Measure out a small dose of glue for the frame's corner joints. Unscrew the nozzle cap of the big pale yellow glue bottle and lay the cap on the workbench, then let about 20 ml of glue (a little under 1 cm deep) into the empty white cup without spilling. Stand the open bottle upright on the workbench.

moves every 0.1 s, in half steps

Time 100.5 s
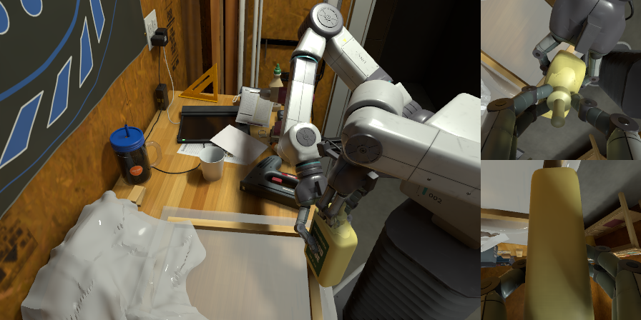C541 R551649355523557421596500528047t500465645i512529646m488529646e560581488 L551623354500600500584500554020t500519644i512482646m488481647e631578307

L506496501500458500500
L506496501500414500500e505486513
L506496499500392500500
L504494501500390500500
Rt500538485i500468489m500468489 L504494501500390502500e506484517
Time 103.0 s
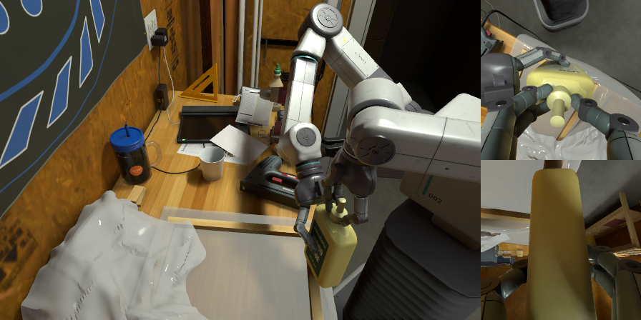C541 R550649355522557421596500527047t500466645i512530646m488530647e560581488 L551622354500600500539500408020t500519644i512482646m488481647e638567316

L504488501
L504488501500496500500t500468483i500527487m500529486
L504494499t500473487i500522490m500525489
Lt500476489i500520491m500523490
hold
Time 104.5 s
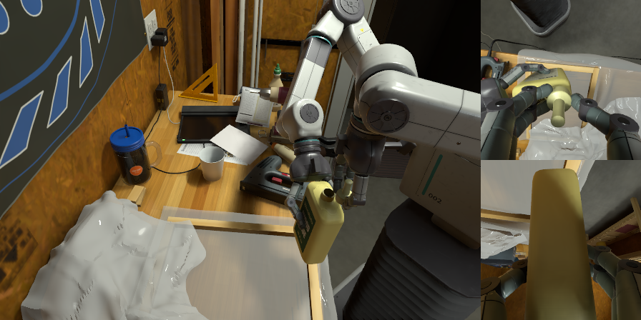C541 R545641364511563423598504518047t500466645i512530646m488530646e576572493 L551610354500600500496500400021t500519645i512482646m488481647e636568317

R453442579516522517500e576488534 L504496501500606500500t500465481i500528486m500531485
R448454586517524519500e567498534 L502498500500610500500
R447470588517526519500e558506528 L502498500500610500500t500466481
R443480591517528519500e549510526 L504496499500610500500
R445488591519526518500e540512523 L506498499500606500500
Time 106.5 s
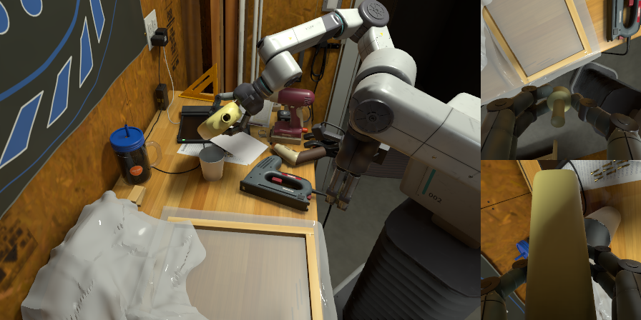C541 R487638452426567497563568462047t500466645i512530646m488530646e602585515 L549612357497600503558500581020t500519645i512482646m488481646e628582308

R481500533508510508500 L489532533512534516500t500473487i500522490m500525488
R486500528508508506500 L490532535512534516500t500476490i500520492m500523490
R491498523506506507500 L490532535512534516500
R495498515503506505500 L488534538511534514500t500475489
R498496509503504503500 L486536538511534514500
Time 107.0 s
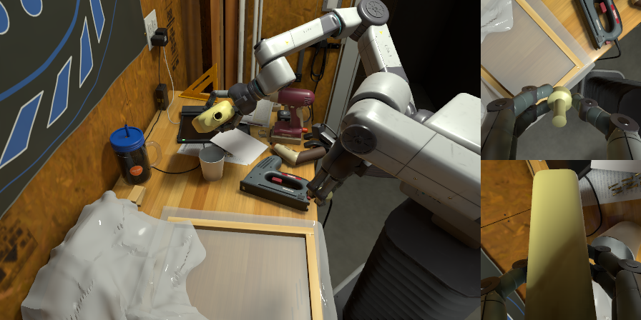C541 R483639459422563505556573461047t500466645i512530646m488530646e601584514 L545621367487598515580501560021t500520645i512482646m488481646e626589303

R501494504 L483548543511534514500
L479560552512534516500
L477570559511532514500
L475578561509528512500
L474584566509528512500
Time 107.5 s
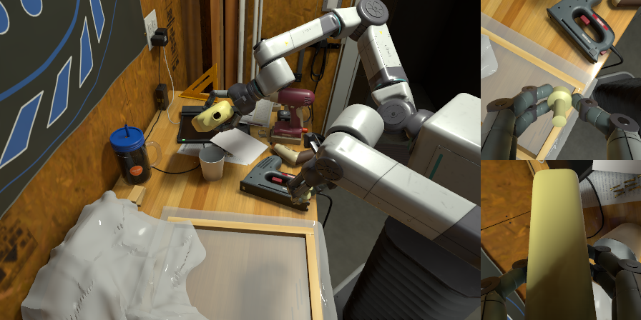C541 R482640460422563506556573461047t500466645i512530646m488530646e600583513 L539636379483594528593506537021t500520645i512482646m488481646e620602304

L476582565509526512500
L475584561509526512500t500473487i500521491m500524489
R504492499502500501500 L476588557509524510500e473558535
L479592552506518509500
L483594543506512507500t500471486i500523490m500525488
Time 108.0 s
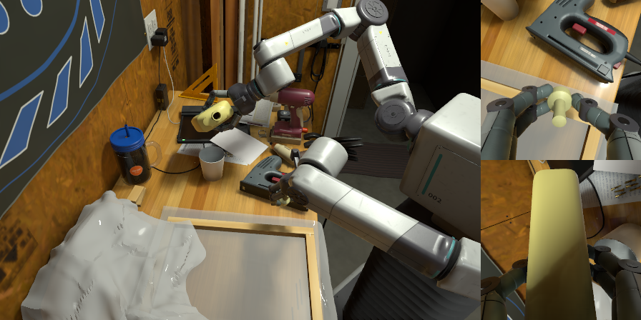C541 R482639460422562507555574461047t500466645i512530646m488530646e600583513 L532658395482590539598513516021t500520645i512482646m488481646e613616311

L487592532503508505500t500470484i500524489m500527487
L490584521t500468483i500525488m500528486
L497564515
L498548509
L501522504
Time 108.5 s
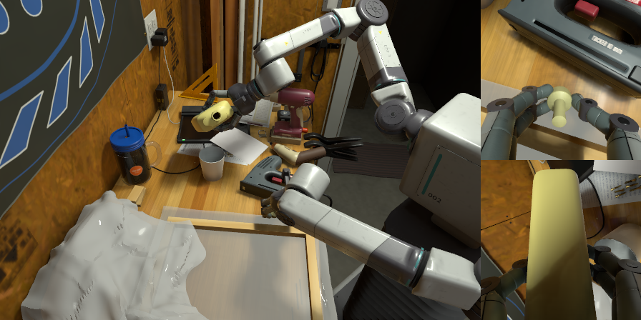C541 R482639460422562507555574461047t500466645i512530646m488530646e600583513 L528681402481589541598515511021t500519645i512483646m488481646e611627316

hold
Lt500467483i500527488m500529486
L504500499t500466481i500528486m500531484
hold
hold
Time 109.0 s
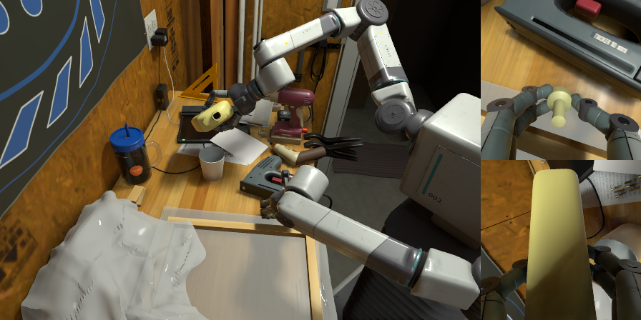C541 R482639460422562507555574461047t500466645i512530646m488530646e600583513 L528682403481589541598516511020t500519645i512482646m488481646e611628316

hold
R506492501
hold
hold
hold
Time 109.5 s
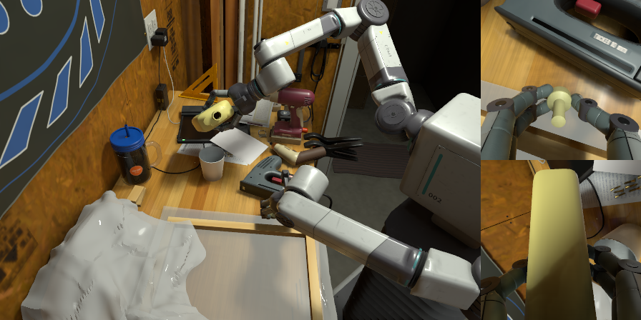C541 R482639460422562507555574461047t500466645i512530646m488530646e601583513 L528682403481589541598516511020t500519645i512482646m488481646e611628316

hold
hold
hold
hold
hold
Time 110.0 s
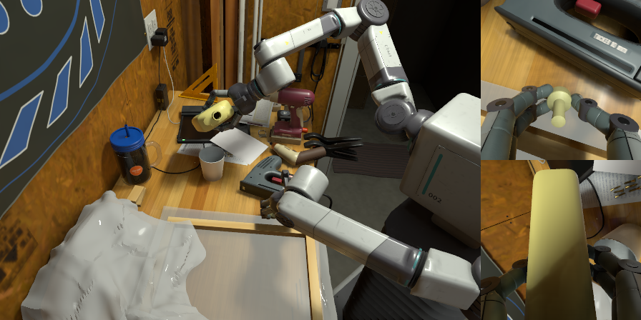C541 R482639460422562507555574461047t500466645i512530646m488530646e601583513 L528682403481589541598516511020t500519645i512482646m488481646e611628316

hold
hold
L505500505
L506498509
hold
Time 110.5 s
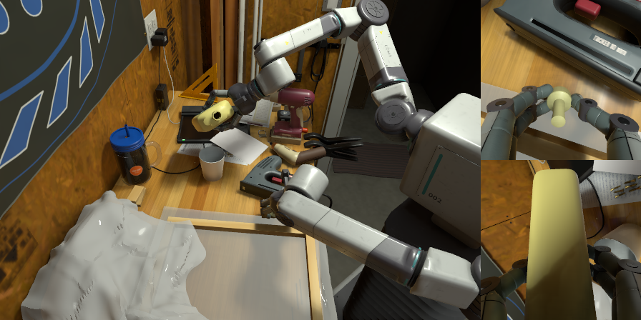C541 R482639460422562507555574461047t500466645i512530646m488530646e601583513 L528682404481589541598516511020t500519645i512482646m488481646e611628317

hold
hold
hold
L504498499499504502500t500480492i500516494m500518493
L504498499497508505500t500498500i500502500m500502500
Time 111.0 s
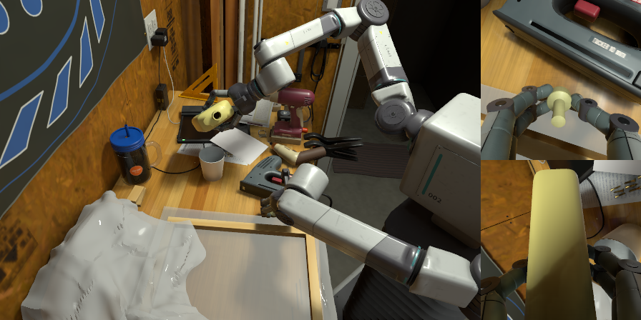C541 R482639460422562507555574461047t500466645i512530646m488530646e601583513 L528682404481589541598516510021t500519645i512482646m488481646e611628317

L504500499497510505500t500501500i500499500m500499500
Rt500537486i500467487 L504500499497512505500t500502500i500499500m500499500
L503500497497512505500t500502500i500499499m500499499
L505498497497510505500t500504500i500499499m500499499
L506490492t500510501i500492500m500493500
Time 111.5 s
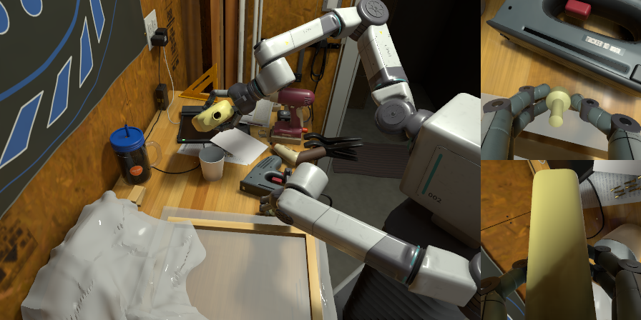C541 R482639460422562507555574461047t500466645i512530646m488530646e601583513 L528681404481589541598520501026t500520644i512478646m488477646e610628318

L509476486t500519501i500484500m500486500
L512448479503486495500t500524501i500481500m500482500
L515422476508474490500t500520500i500481500m500482500
L509400484513472493500t500517500i500482500m500482500
L497390497516478498500t500515500i500482500m500482500
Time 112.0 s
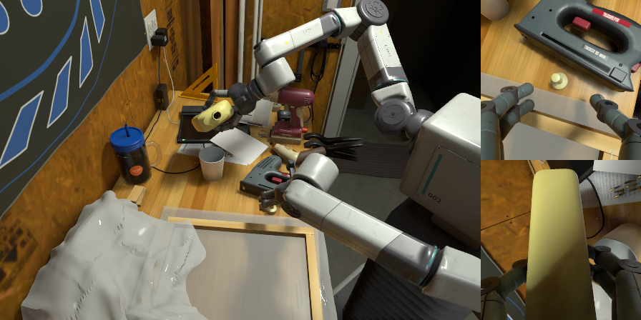C541 R482639460422562507555574461047t500466645i512530646m488530646e601583513 L530668400479588543598516514076t500548645i512455647m488455647e612621312

L486384511518480500500t500517500i500482500m500482500
L482382519521478501500t500518500i500483500m500483500
L481386525523476501500t500512500
R502498501 L479384525525474502500
R498526511509500504500 L478392528526472504500e501464520
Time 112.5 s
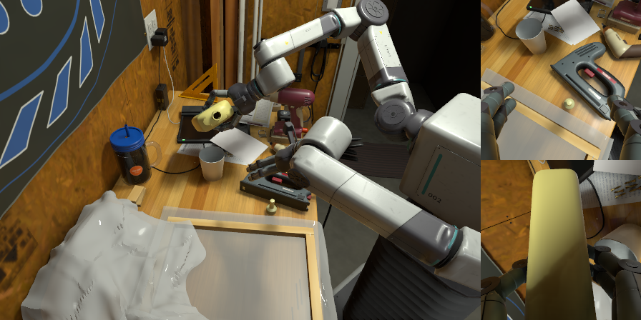C541 R482640460422562507555574461047t500466645i512530646m488530646e601583513 L524638405469579553592511537119t500569646i512433647m488433647e613612314

R492554520516500507500 L476402528526472506500t500499500
R490564521524500507500 L474418531527470508500
R492548518527500508500 L474438531527470508500
R498522509529500510500 L477452532527470510500
R504498501531500509500 L476460530526470513500
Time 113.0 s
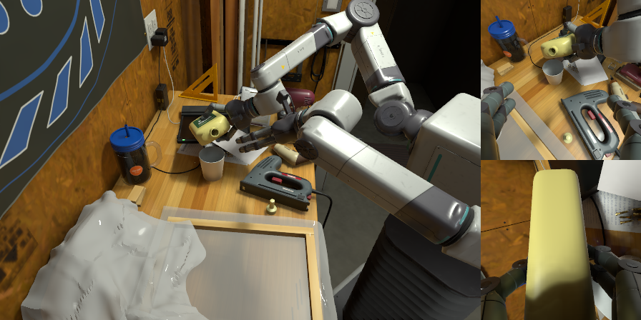C541 R479653465419555518551583476047t500466645i512530646m488530646e593584512 L516619413450564559579505561118t500568646i512433647m488433647e614606317

R507486496531500509500 L477466532526470513500
R505488497529500510500t500539484i500468489m500468489 L478470530523472511500
R504492499518500506500 L488480519516482509500
R504494499
R504492499502500501500
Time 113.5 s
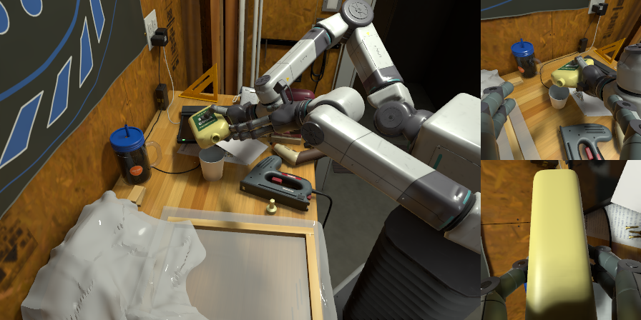C541 R479652465416547527546588492047t500466645i512530647m488530647e589583510 L511614419435550557566500575118t500568646i512433647m488433647e614602319

hold
hold
hold
hold
R505492503504502501500
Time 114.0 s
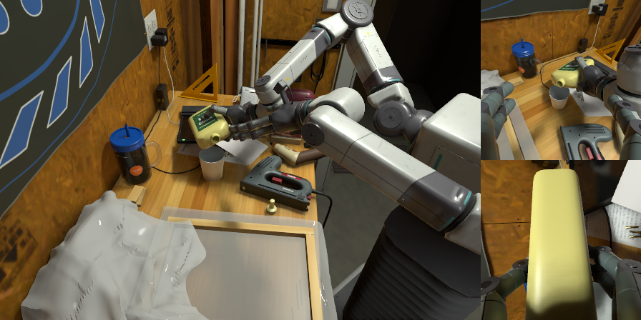C541 R479652465416546528546588493047t500466645i512530647m488530647e588583510 L511614419435550557566500575118t500568646i512433647m488433647e614602319

R505490505509502502500
R505492503509502502500
R504492501
hold
hold
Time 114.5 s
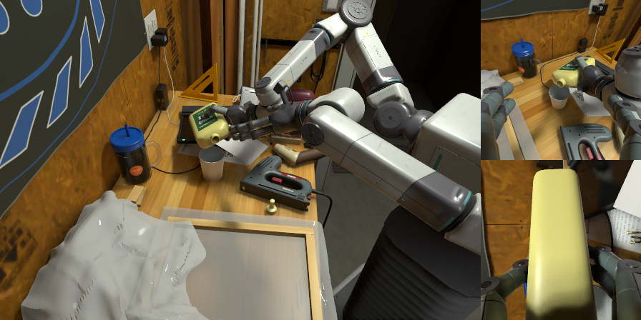C541 R480651465416545531546589496047t500466645i512530647m488530647e588583509 L511614419435550557566500575118t500568646i512433647m488433647e614602319

hold
hold
R504492499505500503500
R503492497507500503500
R505492497507498503500
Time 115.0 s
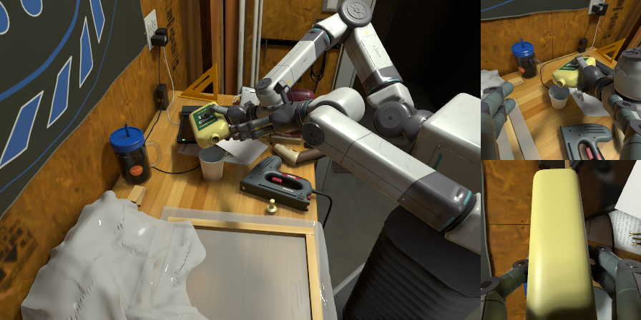C541 R479651465416543532545589498047t500466645i512530647m488530647e587583509 L511614419435550557566500575118t500568646i512433647m488433647e614602319

hold
hold
hold
hold
Re491514506
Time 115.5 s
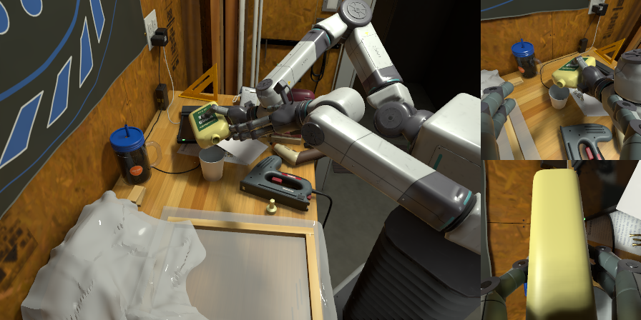C541 R480651465415543532545589500047t500466645i512530647m488530647e587583509 L511614419435550557566500575118t500568646i512433647m488433647e614602319

Re491528514
R504494501e494536518
Re495534515 L504498501
R504494499504500501500
R503490497507502503500
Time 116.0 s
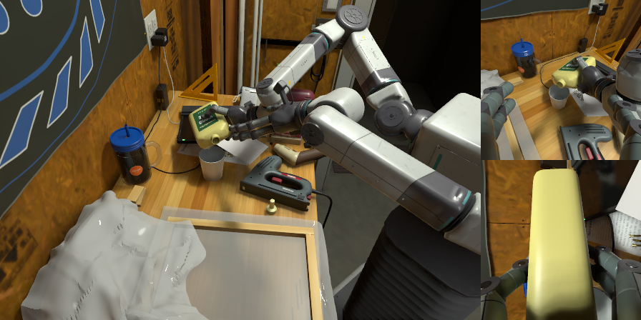C541 R480651466415542532545589500047t500466645i512530647m488530647e587589513 L511614419435550557566500575118t500568646i512433647m488433647e614602319

hold
hold
hold
hold
hold
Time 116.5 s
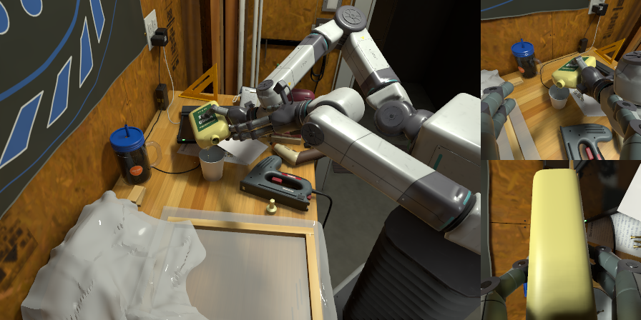C541 R480651465415541534544590502047t500466645i512530647m488530647e586589512 L511614419435550557566500575118t500568646i512433647m488433647e614602319

hold
hold
hold
hold
hold
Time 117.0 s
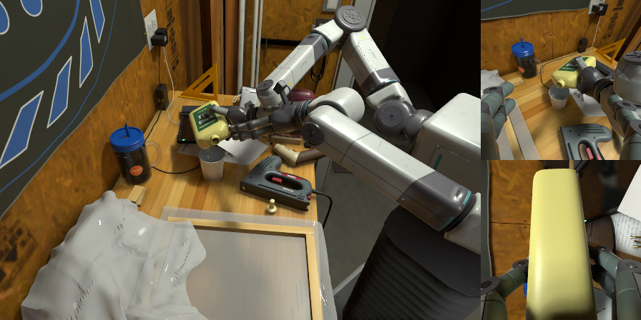C541 R480651465415541534544590502047t500466645i512530647m488530647e586589512 L511614419435550557566500575118t500568646i512433647m488433647e614602319

hold
hold
hold
hold
hold
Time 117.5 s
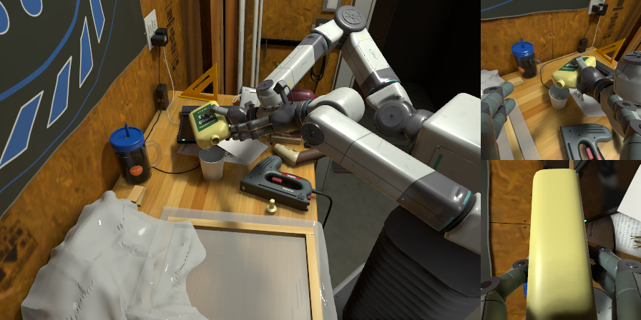C541 R480651465415541534544590502047t500466645i512530647m488530647e586589512 L511614419435550557566500575118t500568646i512433647m488433647e614602319

hold
hold
hold
hold
hold
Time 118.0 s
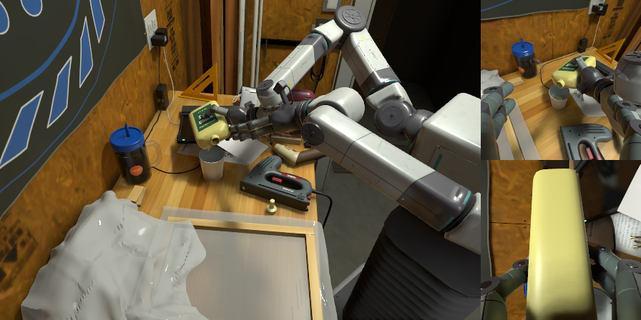C541 R480651465415541534544590502047t500466645i512530647m488530647e586589512 L511614419435550557566500575118t500568646i512433647m488433647e614602319

hold
hold
hold
hold
hold
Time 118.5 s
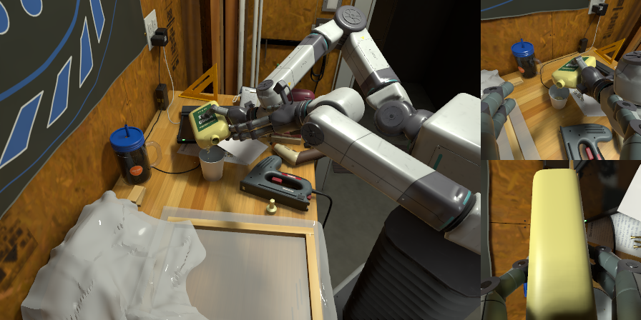C541 R480651465415541534544590502047t500466645i512530647m488530647e586589512 L511614419435550557566500575118t500568646i512433647m488433647e614602319

hold
hold
hold
hold
hold
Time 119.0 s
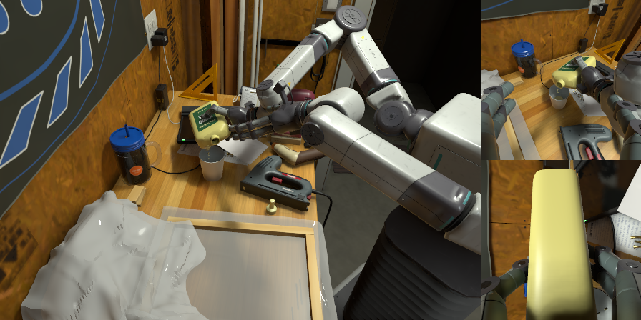C541 R480651465415541534544590502047t500466645i512530647m488530647e586589512 L511614419435550557566500575118t500568646i512433647m488433647e614602319

hold
hold
hold
hold
hold
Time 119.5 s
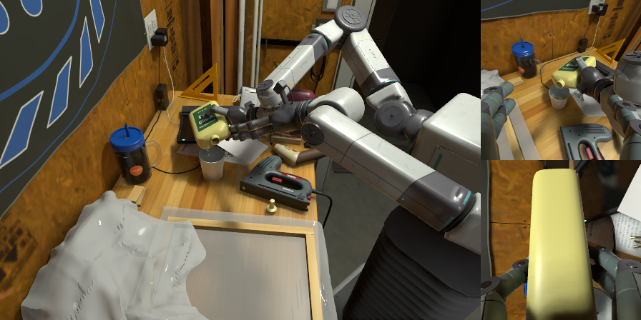C541 R480651465415541534544590502047t500466645i512530647m488530647e586589512 L511614419435550557566500575118t500568646i512433647m488433647e614602319

hold
hold
hold
hold
hold
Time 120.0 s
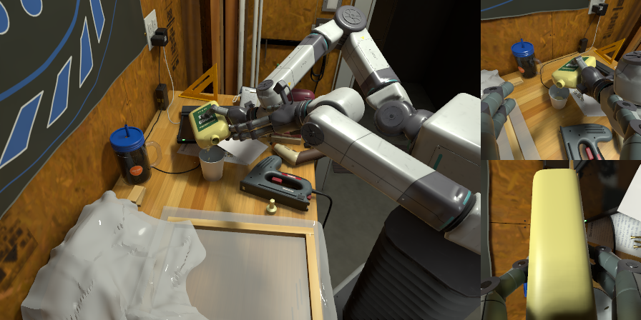C541 R480651465415541534544590502047t500466645i512530647m488530647e586589512 L511614419435550557566500575118t500568646i512433647m488433647e614602319

hold
hold
hold
R504494499502498501500
R506492499
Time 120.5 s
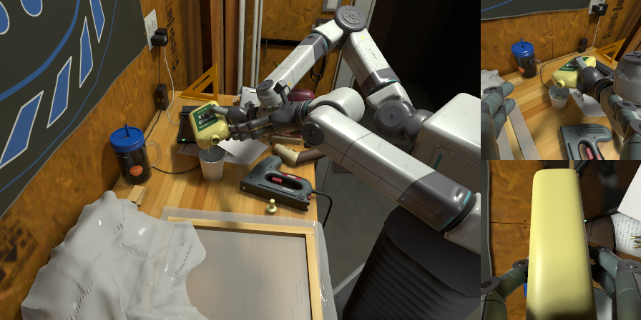C541 R480651465415541533544590502047t500466645i512530647m488530647e586589512 L511614419435550557566500575118t500568646i512433647m488433647e614602319

R506492499502500501500
hold
hold
hold
hold
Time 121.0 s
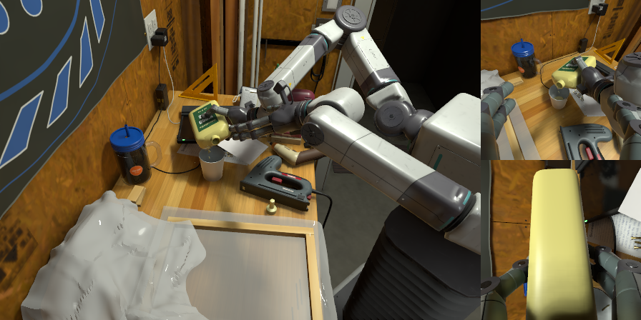C541 R480650465415540534544590503047t500466645i512530647m488530647e586589512 L511614419435550557566500575118t500568646i512433647m488433647e614602319

R504494499
hold
hold
hold
R504498501485500497500
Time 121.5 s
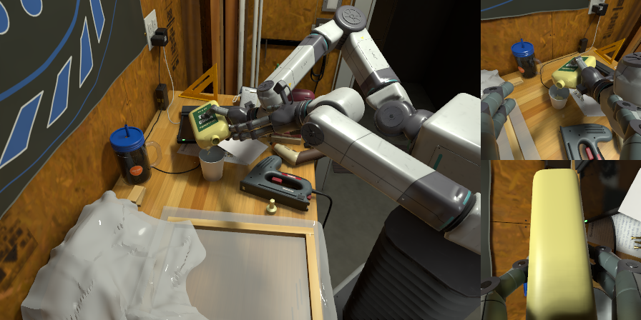C541 R480650465415540534544590503047t500466645i512530647m488530647e586589512 L511614419435550557566500575118t500568646i512433647m488433647e614602319

R503504503470500493500
R502504508461500491500
R504504507463500490500
R505500503476500493500
hold
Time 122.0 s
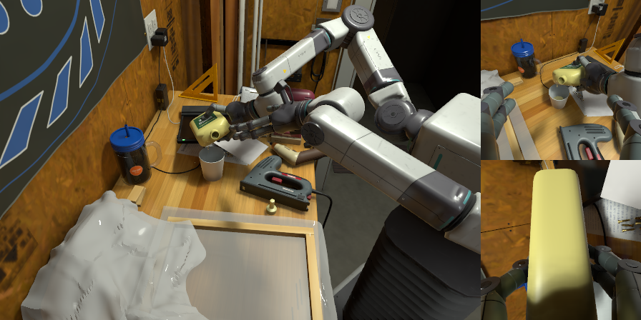C541 R480653466418554521550584480047t500466645i512530647m488530647e593589515 L511614419435550557566500575118t500568646i512433647m488433647e614602319

hold
hold
hold
hold
hold
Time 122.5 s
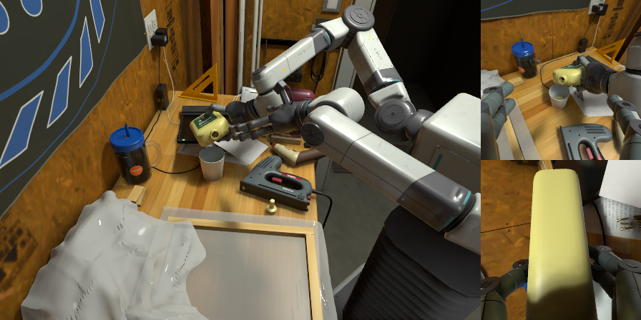C541 R479653466419555520551583478047t500466645i512530647m488530647e593590515 L511614419435550557566500575118t500568646i512433647m488433647e614602319

hold
hold
hold
hold
hold
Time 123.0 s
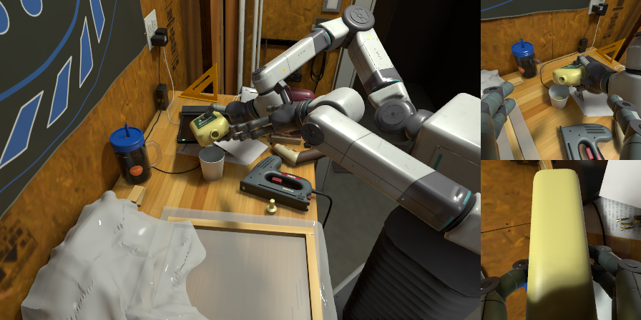C541 R479653466419555520551583478047t500466645i512530647m488530647e593590515 L511614419435550557566500575118t500568646i512433647m488433647e614602319

hold
hold
hold
hold
hold
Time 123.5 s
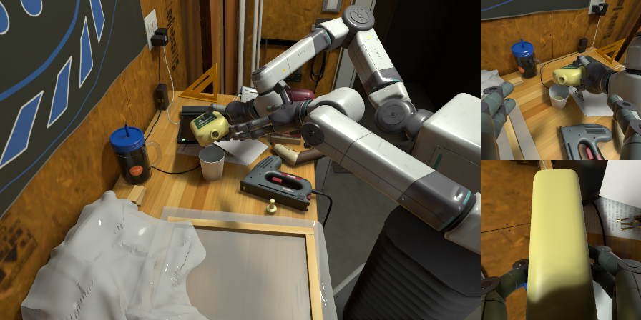C541 R480653466419555520551583478047t500466645i512530647m488530647e593590515 L511614419435550557566500575118t500568646i512433647m488433647e614602319

hold
hold
hold
Re495494495
Re494474483
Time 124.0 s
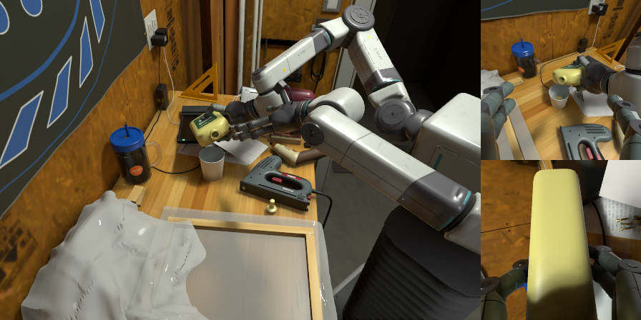C541 R480653466419555520551583478047t500466645i512530647m488530647e593589515 L511614419435550557566500575118t500568646i512433647m488433647e614602319

Re494456473
Re492448465
Re493448461
Re492448459
Re492454459
